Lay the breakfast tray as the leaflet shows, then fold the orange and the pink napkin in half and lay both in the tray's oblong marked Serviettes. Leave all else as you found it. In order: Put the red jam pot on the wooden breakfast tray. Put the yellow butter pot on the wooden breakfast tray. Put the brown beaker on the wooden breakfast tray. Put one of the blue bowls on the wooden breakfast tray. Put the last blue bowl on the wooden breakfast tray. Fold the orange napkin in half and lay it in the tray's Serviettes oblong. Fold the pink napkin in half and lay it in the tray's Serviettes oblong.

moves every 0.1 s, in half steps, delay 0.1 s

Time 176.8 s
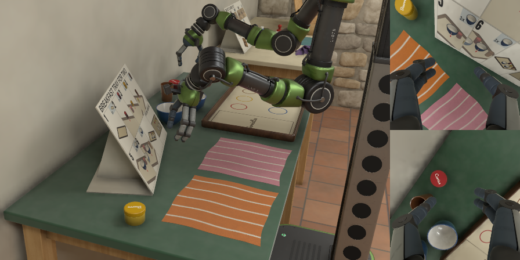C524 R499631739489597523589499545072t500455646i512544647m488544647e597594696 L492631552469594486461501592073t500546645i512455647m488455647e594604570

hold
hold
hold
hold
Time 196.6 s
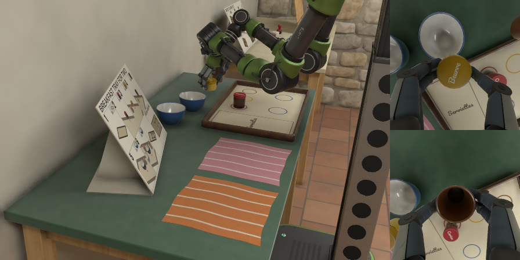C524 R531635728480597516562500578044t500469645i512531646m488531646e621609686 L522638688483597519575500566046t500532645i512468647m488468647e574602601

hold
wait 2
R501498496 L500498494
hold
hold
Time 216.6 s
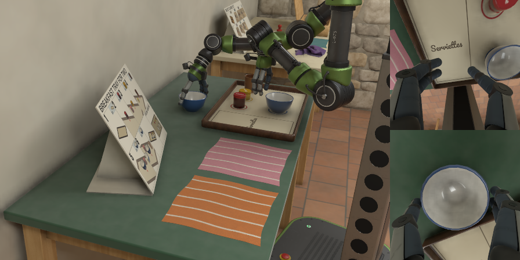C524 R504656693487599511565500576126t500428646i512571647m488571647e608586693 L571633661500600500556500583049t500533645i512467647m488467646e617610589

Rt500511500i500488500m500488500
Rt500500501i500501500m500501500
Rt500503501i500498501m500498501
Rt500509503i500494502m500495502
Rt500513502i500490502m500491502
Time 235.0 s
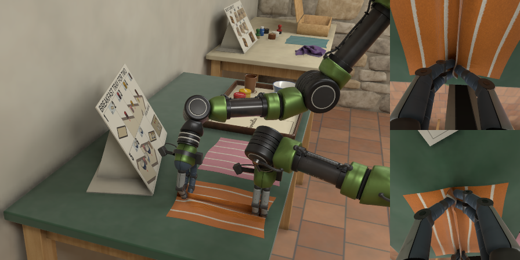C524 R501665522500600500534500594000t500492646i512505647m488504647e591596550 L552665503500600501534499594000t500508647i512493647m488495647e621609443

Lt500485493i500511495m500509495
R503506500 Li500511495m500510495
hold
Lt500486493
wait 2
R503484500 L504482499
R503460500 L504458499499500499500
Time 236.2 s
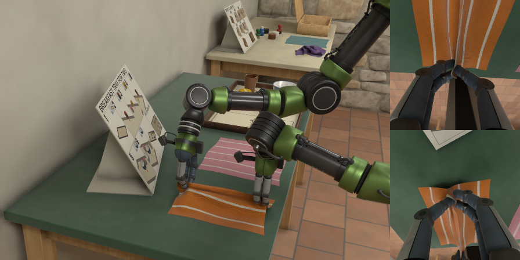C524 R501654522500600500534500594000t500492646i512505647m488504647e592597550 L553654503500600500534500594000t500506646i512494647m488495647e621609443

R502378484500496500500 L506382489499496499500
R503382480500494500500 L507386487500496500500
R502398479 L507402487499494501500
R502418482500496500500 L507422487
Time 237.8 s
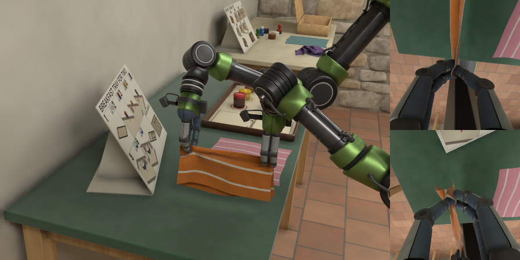C524 R502627522500600500530500595000t500492646i512505647m488504647e590594552 L555627506500600500530500595000t500506646i512494647m488495647e617610451

B504456499
R503498503 L504500504500500500500 B504450500
L503500500 B505445499
B505440499
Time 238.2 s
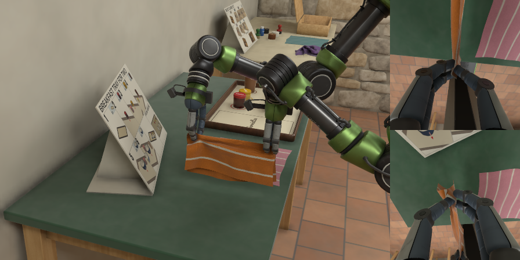C524 R507628542500600500530500595000t500492646i512505647m488504647e594594570 L559627525500600500531500595000t500506646i512494647m488495647e620610468

B506435499
B506431499
B506429499
B506428499
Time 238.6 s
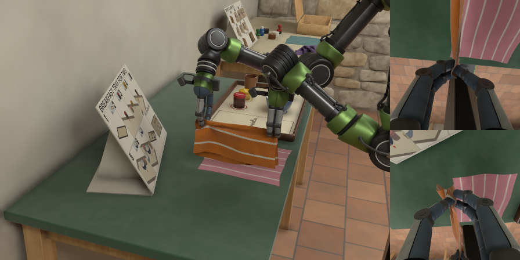C524 R513628570500600500531500595000t500492646i512505647m488504647e600594596 L565627553500600500531500595000t500506646i512494647m488495647e626610495

B506427499
B506427499
B506428499
B506431499
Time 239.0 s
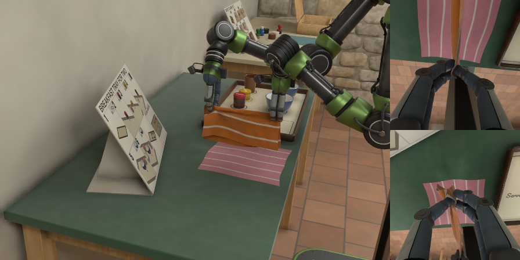C524 R520628600500600500531500595000t500492646i512505647m488504647e607594626 L572627583500600500531500595000t500506646i512494647m488495647e633610525

B506434499
B506438499
B505442499
B504448499
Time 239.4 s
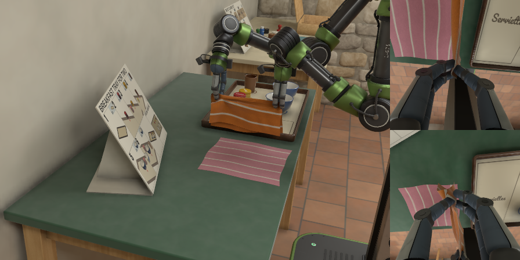C524 R526628628500600500531500595000t500492646i512505647m488504647e614594654 L578627611500600499531501595000t500506646i512494647m488495647e640610553

B504455500
B503462500
B503469500
B502476499
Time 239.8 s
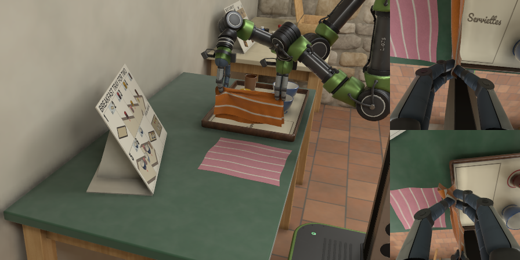C524 R531628646500600500531500595000t500492646i512505647m488504647e618594673 L583627629500600499531501595000t500506646i512494647m488495647e644610572

B502484499
hold
hold
R500498494
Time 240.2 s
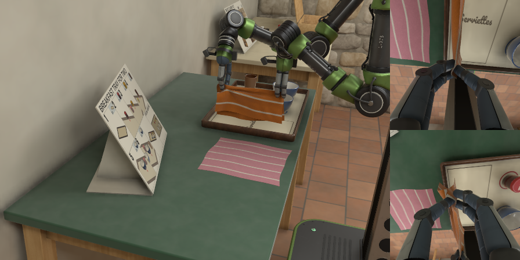C524 R532628652500600500532500595000t500492646i512505647m488504647e620594681 L584627635500600499532501595000t500506646i512494647m488495647e646610579

hold
hold
hold
hold
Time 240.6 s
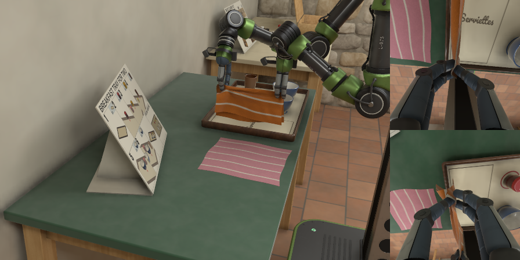C524 R532628651500600500531500595000t500492646i512505647m488504647e620594680 L584627633500600500532500595000t500506646i512494647m488495647e646610579

R506524503499504501500 L504524496500504500500
R510548504499508501500 L504550493500508500500
R514566517 L510566504
R518566533 L515568524
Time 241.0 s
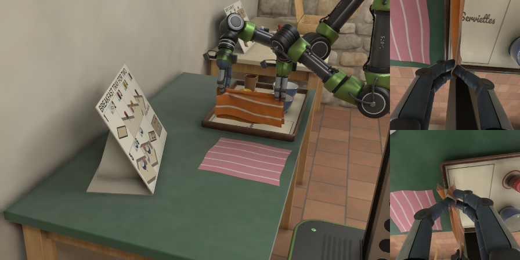C524 R532632652500600500534500594000t500492646i512505647m488504647e621595681 L584632633500600500534500594000t500506646i512494647m488495647e647610578

R520564547500502500500 L519566543
R519562554 L520562553
R520560556 L520562556
R520558556 L520560556
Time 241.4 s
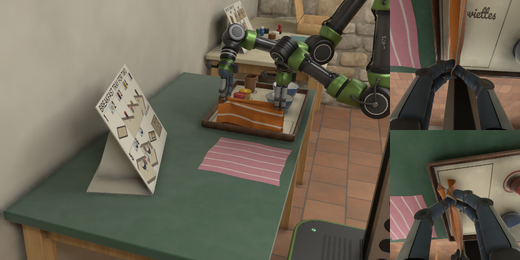C524 R535642659500600500535500594000t500492646i512505647m488504647e626598683 L586642639500600499535501594000t500506646i512494647m488495647e649610576

R520558556 L520560556
R520558556 L520558556
R520560556 L520560556
R520558556 L522558554
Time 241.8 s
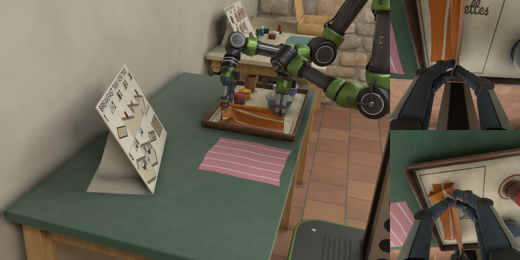C524 R538652667500600499535500594000t500492646i512505647m488504647e630600687 L589652648500600499535501594000t500506646i512494647m488495647e647610575

R519554551 L520556553
R516548546 L519548546
R512534530 L514534531
Ri500490495m500489495 L508518517
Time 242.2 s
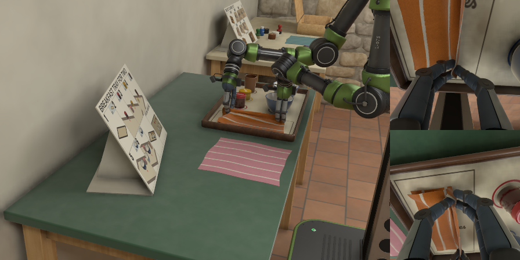C524 R541661675500600499535500594000t500492646i512505647m488504647e633602689 L592660656500600499535501594000t500506646i512494647m488495647e644610576

Rt500507496i500496497m500495497 Lt500493496i500505497m500504497
Rt500496499i500506499m500506499 Lt500505499i500495499m500494499
Rt500489500i500513500m500514500 Lt500514500i500488500m500487500
Rt500487500i500514500m500515499 Lt500515500i500487500m500486500
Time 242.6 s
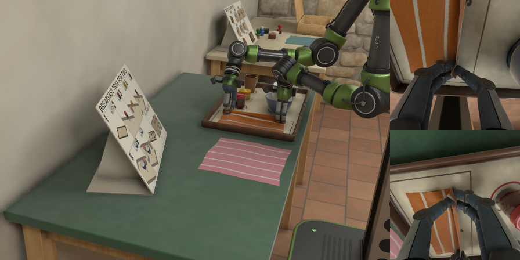C524 R541662677500600500535500594000t500491645i512507646m488506646e633602690 L592662658500600499535500594000t500507645i512492646m488493646e644610577

Rm500512500 Lm500489501
Rt500495500i500505500m500506500 Lt500505500i500496500m500495500
Rt500499500i500501500m500502500 Lt500501500
hold
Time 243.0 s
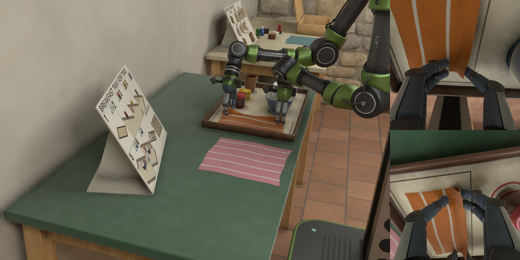C524 R541662677500600500535500594022t500480645i512519646m488519646e633602690 L592662657500600500535500594022t500520645i512481646m488481646e644610577

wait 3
L501500499
hold
hold
R503496503507500499500 L503498503507502499500
R505492509513500496500 L505494509513502496500
R507490513519500493500 L507492513519500493500
R507488516520500492500 L507492516521500493500
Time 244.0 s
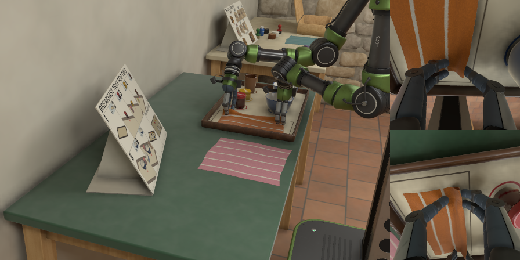C524 R541662678501600504535496594022t500480645i512519646m488519646e633602690 L593662658501600503536496593022t500520645i512481646m488481646e644610576

R508488517521500490500 L507492519523500492500
R507486519521500493500 L507490519523500492500
R507476516521500493500 L507478516520500492500
R505462511519500493500t500495500i500505500m500505500 L504464510519500493500
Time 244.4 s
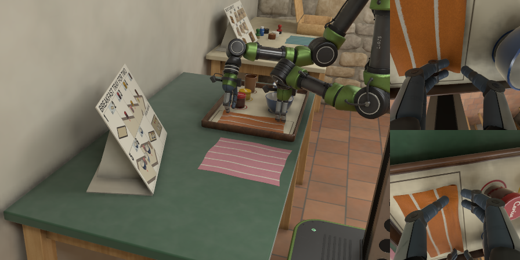C524 R542660681506599515534484593022t500480645i512519646m488519646e632601689 L594660661506599515535484592022t500520645i512481646m488481646e645610576

R500438494t500487500i500513500m500513500 L499440493510500496500
R491420473501500499500 L491420470500500500500t500505500i500495500m500495500
R477412439490500504500t500491500 L477412439489500505500t500513500i500487500m500487500
R465416412480500508500 L465414412480500508500
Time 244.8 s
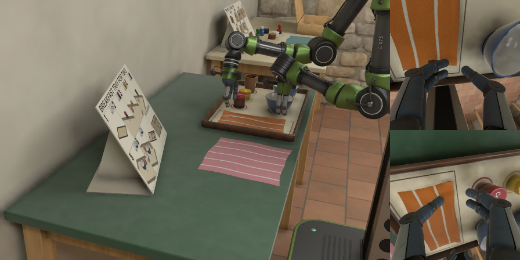C524 R542650679508598520534478591044t500469645i512530646m488530646e630600687 L593651660508598520535478591026t500522645i512479646m488479646e647610575

R458422393474500511500i500502500 L458422393473500509500t500509500
R455428387472500511500 L457426389473500509500
R461438399474500508500 L461436399474500508500i500498500
R469450419479500507500 L469448419479500507500
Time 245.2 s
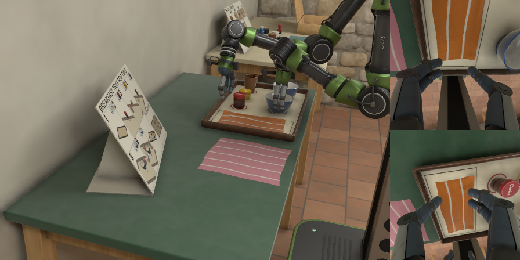C524 R535638663502600507535492593049t500467645i512532646m488532646e625598684 L586639644503600508536491593048t500533645i512468646m488468646e648610577

R481468449 L480466447484500504500
hold
hold
hold
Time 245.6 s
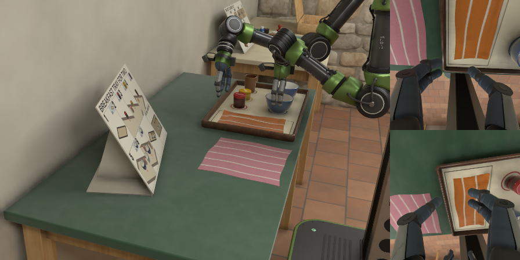C524 R531633654500600500535500594049t500467645i512532646m488532646e621595682 L583633635501600501536499593048t500533645i512468646m488468646e646610579

L503498500499500501500
hold
hold
R503498500
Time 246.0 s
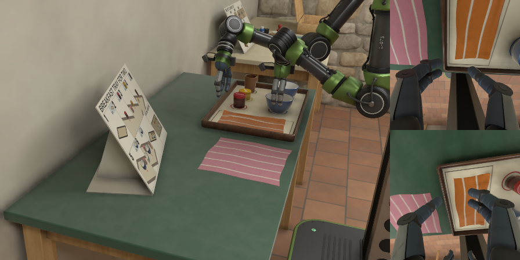C524 R531633654500600500535500594049t500467645i512532646m488532646e621595682 L583633635500600500536500593048t500533645i512468646m488468646e646610579

B499503500
B497512500
B494524500
B492537500
B489547501
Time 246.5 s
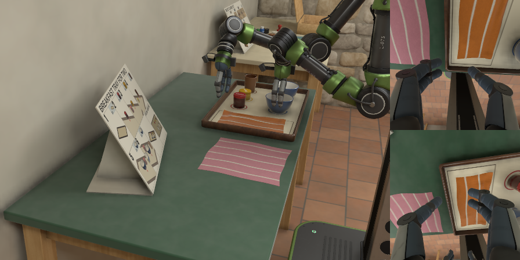C524 R531633649500600499535501594049t500467645i512532646m488532646e621595673 L582633630500600499536501593048t500533645i512468646m488468646e645610570

L499500490 B487555501
B486559501
B486560501
B486559501
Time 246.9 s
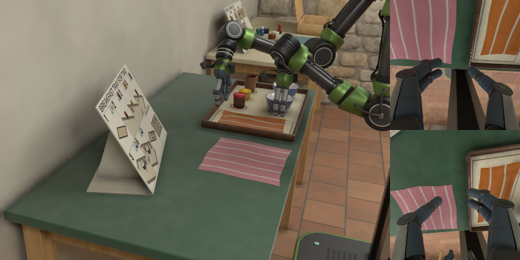C524 R529633626500600500535500594049t500467645i512532646m488532646e619595654 L580633607500600500535500594048t500533645i512468646m488468646e644610551

B487555501
B489548500
L503498503 B491539500
B493528501
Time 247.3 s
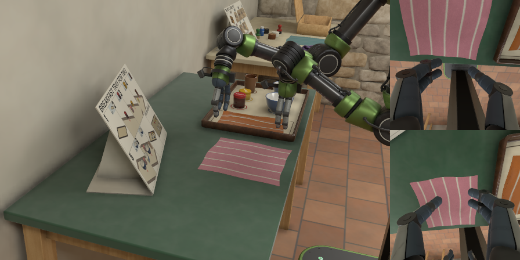C524 R527633602500600500535500594049t500467645i512532646m488532646e617595630 L578633583500600500535500594048t500533645i512468646m488468646e642610528

B496515501
hold
hold
hold
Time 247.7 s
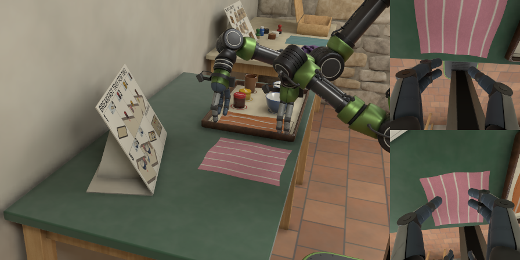C524 R526633594500600500534500594049t500467645i512532646m488532646e616595622 L578633575500600500535500594048t500533645i512468646m488468646e641610519

hold
hold
hold
hold
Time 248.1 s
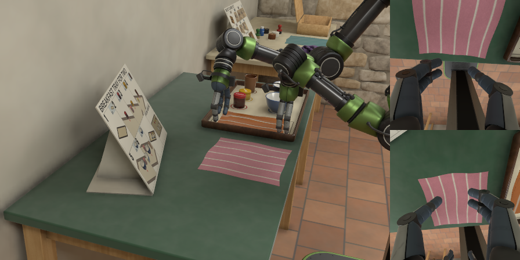C524 R526633594500600500534500594049t500467645i512532646m488532646e616595622 L578633575500600500535500594048t500533645i512468646m488468646e641610520

hold
hold
R499524501 L500524500
R497552500 L497552497
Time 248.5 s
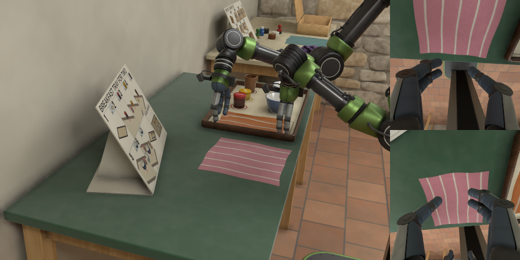C524 R526633594500600500534500594049t500467645i512532646m488532646e616595622 L578633575500600500535500594048t500533645i512468646m488468646e641610520

R494588497500502500500 L494588494
R493612498 L493612493
R494622500 L496624496
R499620501 L497620497
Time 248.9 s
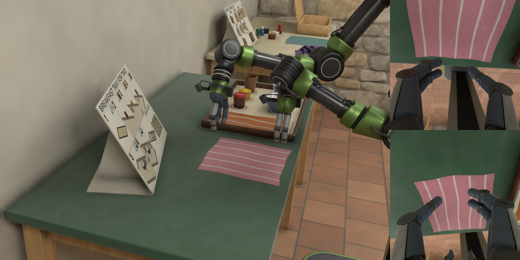C524 R525644594500600500535500594049t500467645i512532646m488532646e616595622 L577644575500600500535500594048t500533645i512468646m488468646e644610518

R501600501 L501602499
R503576500 L503578500
R503546500 L503546500
L503522500
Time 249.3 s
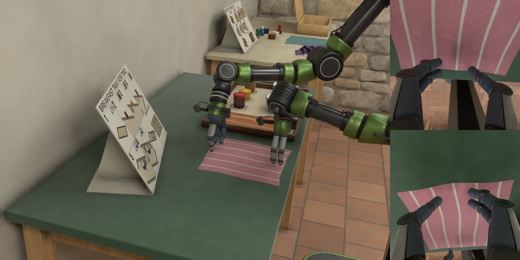C524 R524663594501600500535500594049t500467645i512532646m488532646e615595622 L576663574500600500535500594048t500533645i512468646m488468646e646609517

hold
hold
hold
hold
R501500501 L501502501
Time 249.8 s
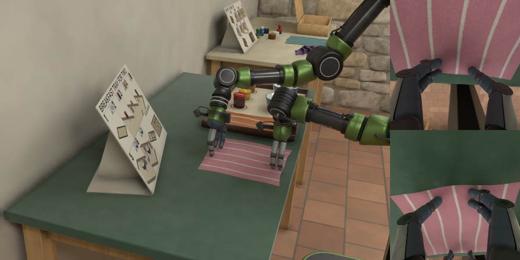C524 R524665594500600500535500594049t500467645i512532646m488532646e615595622 L576665574500600500535500594048t500533645i512468646m488468646e646609517

R501502501 L501504501
L501506501
R501502499t500504500i500496500m500496500 L503506500t500496500i500504500m500504500
Ri500495500 Lt500495500i500505500
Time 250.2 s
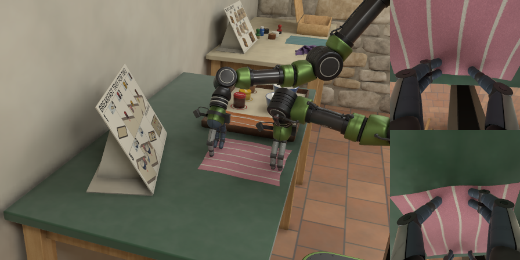C524 R524665594500600500535500594049t500467645i512532646m488532646e615595622 L576665575500600500535500594048t500533645i512468646m488468646e646609517

Rt500505500m500496500 Lm500504500
Rt500505500i500495500m500496500 Lt500495500i500505500m500504500
R501502501i500495500m500496500 Lt500495500i500505500m500504500
R501504501t500504500m500496500 Lm500504500
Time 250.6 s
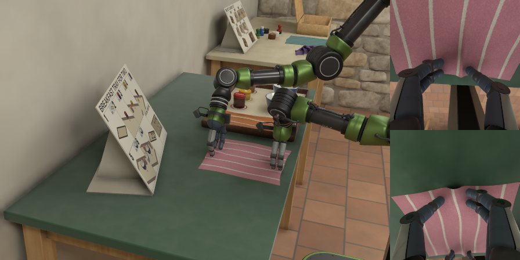C524 R524665594500600500535500594038t500472645i512527646m488527646e615594622 L576665574500600500535500594039t500528645i512472646m488472646e646609517

Rt500504500i500496500m500496500 L501506499t500495500i500504500m500504500
Rt500504500i500496500m500496500 Lt500495500i500504500m500504500
Rt500504500i500496500m500496500 Li500504500m500504500
Rt500504500i500496500m500496500 L501504499t500495500i500504500m500504500
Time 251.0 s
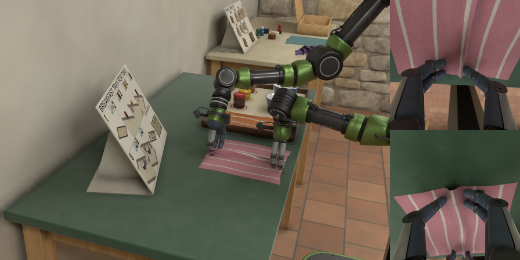C524 R524665594500600500535500594030t500476645i512523646m488523646e615594622 L576665575500600500535500594030t500524645i512476646m488476646e646609517

Rt500504500i500496500m500496500 Lt500495500i500504500m500504500
Rt500504500i500496500m500496500 Lt500495500i500504500
R503504500t500504501i500496501m500496501 L501506499t500495500i500504500m500504500
Rt500504501i500496501m500496501 Lt500495500i500504501
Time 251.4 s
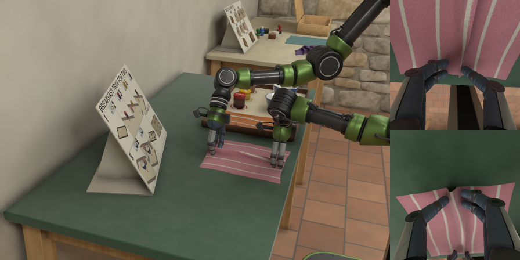C524 R524665594500600500535500594021t500481645i512518646m488518646e615594622 L576665575500600500535500594023t500520645i512481646m488480646e646609517

Rt500504500i500496500m500496500 Lt500495500i500504501m500503501
Rt500505500i500495500m500495500 Lt500495500i500504500m500504501
Rt500505500i500495500m500494500 L501504499t500495500i500505500
Rt500504500i500495500 Lt500495500i500505500m500505500
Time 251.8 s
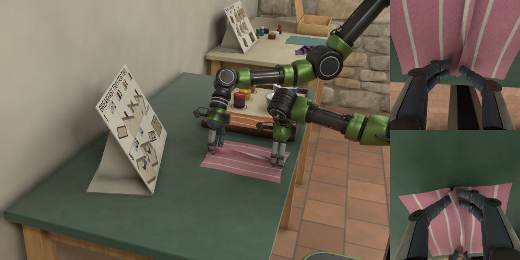C524 R524665594500600500535500594011t500486645i512514646m488514647e615594622 L576665575500600500535500594014t500516646i512485647m488484646e646609517

Rt500505500i500495500m500495500 Lt500495500i500505500m500505500
Rt500504500i500495500m500495500 L504506499t500494500i500505500m500505500
R504504501t500504500i500495500m500495500 Lt500494500i500505500m500505500
Rt500504500i500495500m500495500 Lt500494500i500505500m500505500
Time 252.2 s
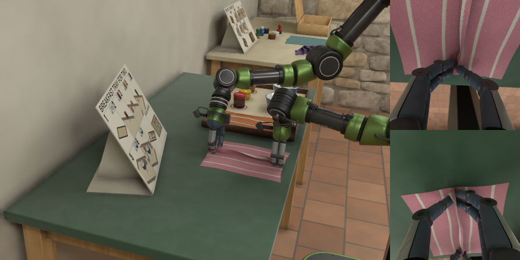C524 R524665594500600500535500594000t500491645i512508646m488508647e615594622 L576665575500600500535500594004t500511646i512490647m488489647e646609517

Rt500504500i500495500m500495500 L503504497t500494500i500505500m500505500
Rt500501500i500494500m500494500 L503506497t500493499i500506499m500506499
Rt500500499i500493499m500493499 Lt500497499i500507499m500506500
Rt500505498i500496498m500496498 Li500503499m500507499
R503506500t500511495i500493496m500493496 L503506497m500507499
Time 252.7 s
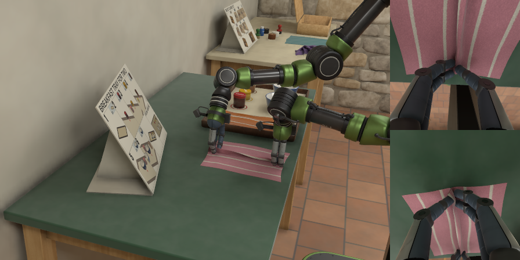C524 R524665594500600500535500594000t500489646i512505648m488504648e615594622 L576665575500600500535500594000t500509647i512492648m488492648e646609517

R503504500t500516494i500491495m500491495 Lt500493497i500505498m500504498
Rt500515493i500489495m500489495 Lt500489496i500508497m500507497
Rm500489495 Lt500484493i500511495m500509495
Rt500514494 Lt500484493i500512495m500510495
